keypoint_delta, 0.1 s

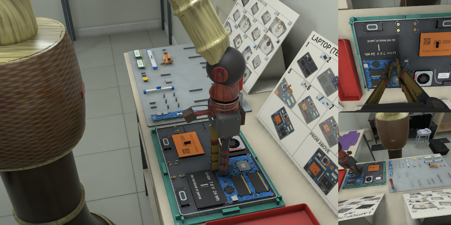R 101 645 705, 0 100 0, -20 0 98, 12. Camera 1539, -3 56 83, 100 5 0

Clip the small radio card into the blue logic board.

R500490502507499474496500525
